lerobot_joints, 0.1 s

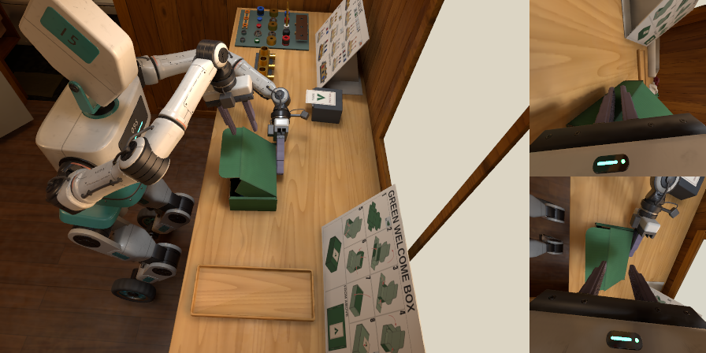R joints 127 5 -87 71 -71 100 -27, 474 23 250, 27 2 -96, 96 9 27, 53. L joints 88 36 -97 70 -28 51 12, 591 31 46, 9 -89 -46, 4 -45 89, 14. Torso joints 245. Base. Camera 595 -702 1029, -4 58 -81, 99 11 2
{"right_j1.pos": 126.5, "right_j2.pos": 5.0, "right_j3.pos": -87.3, "right_j4.pos": 70.8, "right_j5.pos": -71.1, "right_j6.pos": 99.7, "right_j7.pos": -27.1, "right_grip.pos": 41, "left_j1.pos": 87.6, "left_j2.pos": 36.2, "left_j3.pos": -96.5, "left_j4.pos": 70.0, "left_j5.pos": -27.5, "left_j6.pos": 51.4, "left_j7.pos": 11.8, "left_grip.pos": 11, "t1.pos": 245.1, "forward.pos": 0.0, "left.pos": 0.0, "turn_left.pos": 0.0}

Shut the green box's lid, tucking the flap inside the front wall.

{"right_j1.pos": 126.6, "right_j2.pos": 5.2, "right_j3.pos": -87.3, "right_j4.pos": 71.5, "right_j5.pos": -71.3, "right_j6.pos": 99.3, "right_j7.pos": -26.6, "right_grip.pos": 44, "left_j1.pos": 87.6, "left_j2.pos": 36.3, "left_j3.pos": -96.5, "left_j4.pos": 70.0, "left_j5.pos": -27.5, "left_j6.pos": 51.4, "left_j7.pos": 11.8, "left_grip.pos": 11, "t1.pos": 245.1, "forward.pos": 0.0, "left.pos": 0.0, "turn_left.pos": 0.0}
